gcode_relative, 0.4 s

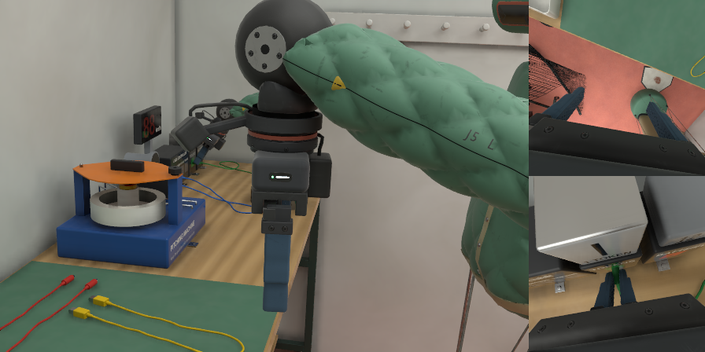R 867 -896 54, 51 -8 -86, -14 -99 0, 11. L 562 627 333, 0 0 -100, 0 -100 0, 110. Base. Camera 556 1166 572, 4 -96 -26, -100 -5 3

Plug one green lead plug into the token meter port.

T1 G91 G1 X0.5 Y-0.1 Z0.2 A0.0 B0.0 C0.0 S26.9
T2 G91 G1 X-0.4 Y0.2 Z0.1
M100 (base) -0.3 0.1 0.0
